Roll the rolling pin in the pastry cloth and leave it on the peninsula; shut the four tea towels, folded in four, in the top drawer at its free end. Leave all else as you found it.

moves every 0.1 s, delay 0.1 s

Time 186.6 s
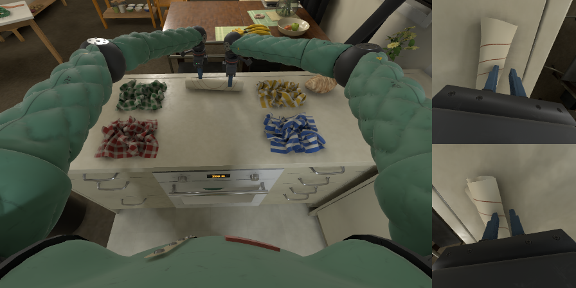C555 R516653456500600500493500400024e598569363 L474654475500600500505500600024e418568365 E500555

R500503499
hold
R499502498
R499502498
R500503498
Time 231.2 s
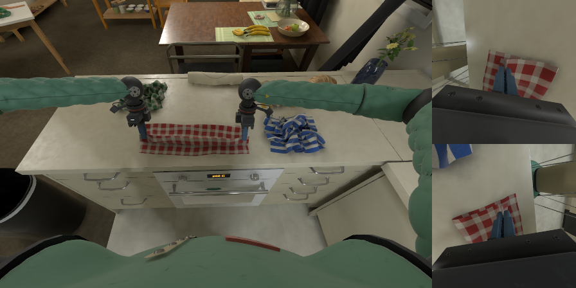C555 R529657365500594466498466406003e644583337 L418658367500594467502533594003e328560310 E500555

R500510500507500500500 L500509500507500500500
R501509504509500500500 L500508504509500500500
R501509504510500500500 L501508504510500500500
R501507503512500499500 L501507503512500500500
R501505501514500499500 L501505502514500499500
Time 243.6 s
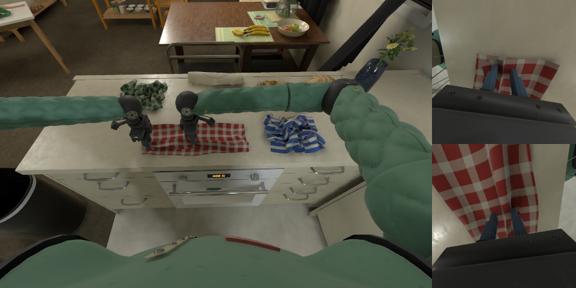C555 R473663369500600499502499400030e597592359 L420665366500600500499500600028e323564301 E500555

R501503499501500500505 L501502498500500500506
R501503498 L501503497
R501503496500500500510 L501503497500500500511
R501503495 L501502496
R501501496500500501505 L501502496500500500506
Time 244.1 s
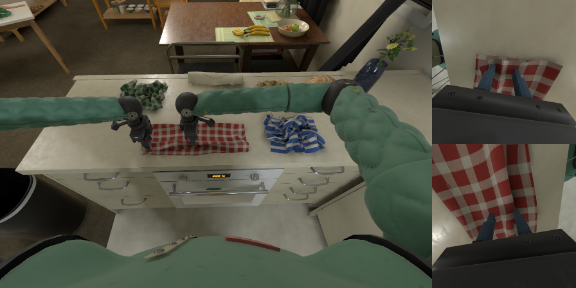C555 R473664368500600500502499400040e597593359 L420666365500600500499500600039e323565301 E500555

R501501496 L501502495
R501502496500500500505 L501502495500500500505
R501503495 L501503495
R501503496500500500505 L501503495500499500505
R501503496 L501502495
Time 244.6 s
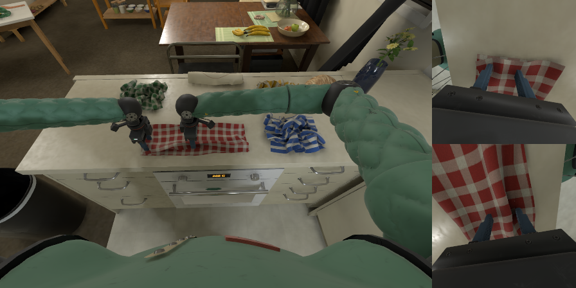C555 R473664366500600500502500400055e598593358 L420666364500600500499500600054e323565300 E500555

R501503496501500500504 L501502495499500500505
R501503496 L501503496
R501503496500500500505 L501502496500500500506
R501503496 L501502495
R501503497
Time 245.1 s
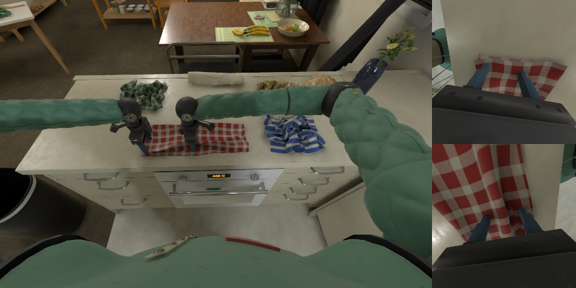C555 R473666365500600500502500400064e598594358 L420666362500600500498500600064e322565299 E500555

hold
hold
R501496499 L501498498
R501491499 L501493498
R501488499 L501489499
R503486499 L501487499
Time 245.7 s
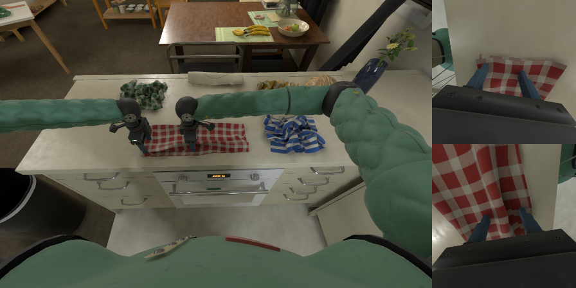C555 R473664364500600500502500400064e598594358 L420665362500600500498500600064e322564298 E500555

R511478499 L497485496
R519468499 L492483493
R524462499 L489481492
R525463498 L489481492
R525463499 L489481492
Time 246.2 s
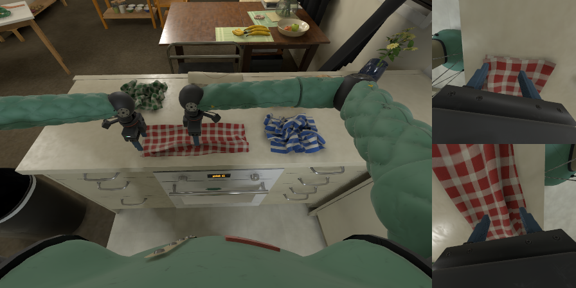C555 R480651364500600500501500400064e605587358 L418656360500600500498500600064e319561293 E500555

R524463500 L489482492
R525462500 L489481492
R524462499 L489481492
R525463499 L489481492
R523466499 L490483492
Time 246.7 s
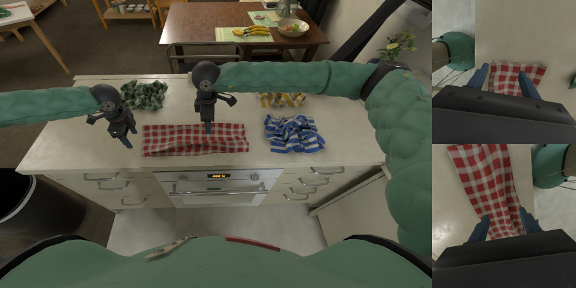C555 R493629365500600500502500400064e620573355 L410645356500600500498500600064e313557282 E500555

R515479499 L494490495
L498497498
R501501499
hold
hold
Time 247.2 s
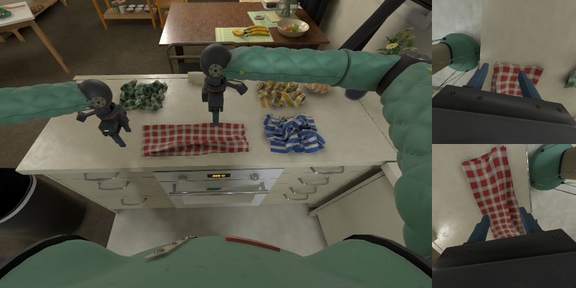C555 R498621365500600500502500400064e623570354 L408641355500600500498500600064e312556279 E500555

hold
R502500498 L502499498
R502500498 L502500498
hold
hold
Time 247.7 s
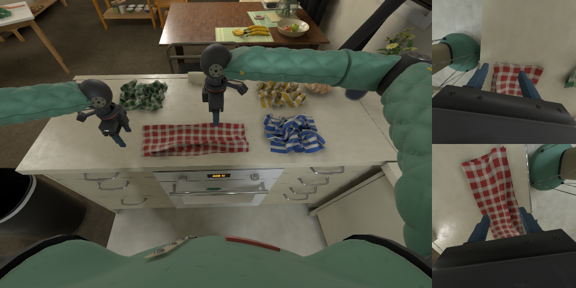C555 R498621365500600500502500400064e624570354 L408641354500600500498500600064e312556279 E500555

hold
L483501488503500501497
L466502477506500501494
L458503469508500500500
L458503470508500500500
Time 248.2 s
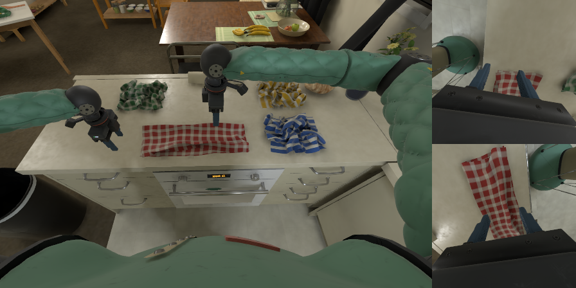C555 R498621364500600500502500400064e623570354 L399642348499600505498495600058e309555268 E500555

L458503471507500500497
L459503473507500500495
L459503473507500500500
Re498501501 L458503472507500500497e501494431
L459502471507500500500e504495431
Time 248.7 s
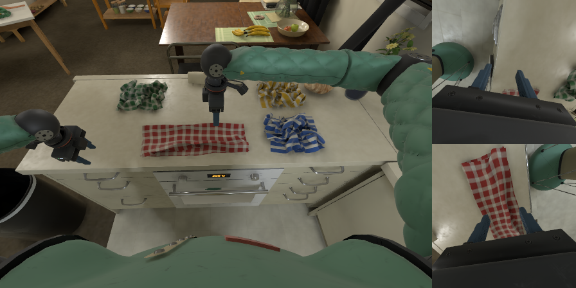C555 R499621365500600500501500400064e624570354 L377643334500598518498482598050e304551232 E500555

L460504472508500500500e507494434
L471513477512500501500e508493448
L484523484516500501500e507496461
Re498500501 L492528488518500500500e507500470
Re498500501 L492529488518499500500e508503471
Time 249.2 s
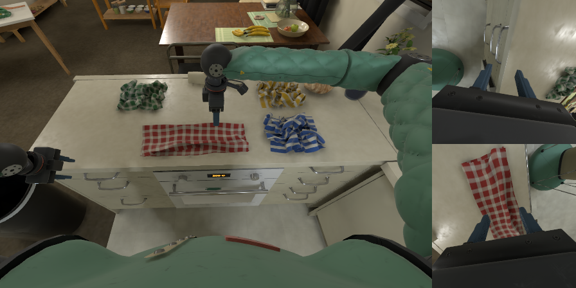C555 R499621365500600500501500400064e624570355 L362650323499592538499462592050e308548202 E500555

Re498500501 L492527487518499500500e509509471
L492526486519499500500
L492527486519500499500e512521466
L493526487518500499500e513525469
L497520491513500500500e512527477
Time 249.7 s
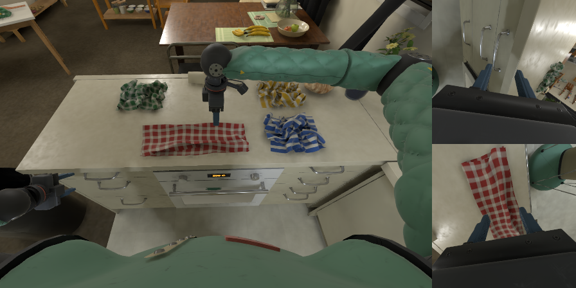C555 R499621365500600500502500400064e624570355 L357664316499575566498434575050e314554185 E500555

L501514497508500500500e508523486
R501501499 L502511500507500500500e505518493
L501511500506499501500e498506506
L501511499506499501500e487487526
L501512500506500501500e478472548
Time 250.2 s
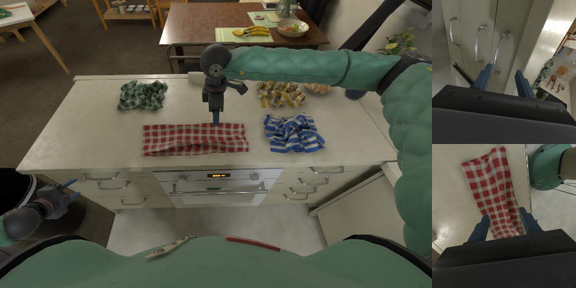C555 R498621365500600500502500400064e624570355 L357672315497564577498423564050e318565178 E500555

L503514501507500500500e477473559
L504514502509500500500e480480560
L504514500509500500500e485489557
L504517500511500501500e487496566
L504522500513499501500
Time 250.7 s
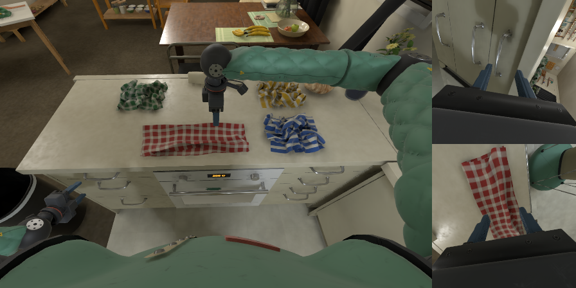C555 R499621365500600500502500400064e624570355 L358679316497553585498415553050e308554204 E500555

L504524501515499501500
L505527501516500501500
L504521500512500500500
hold
L500501498501499501500
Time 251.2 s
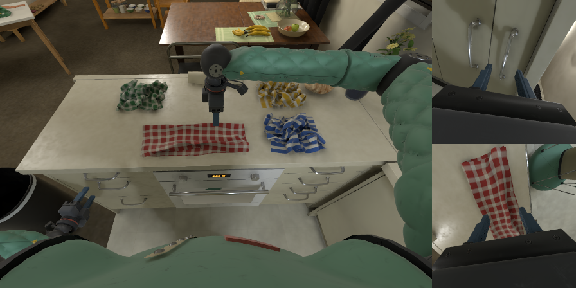C555 R499621365500600500502500400064e624570354 L360690316497531595499405531050e306562244 E500555

hold
L501501500500500500495
L501503509e501504503
L501506521500500500495e502508508
L501509530e503512512
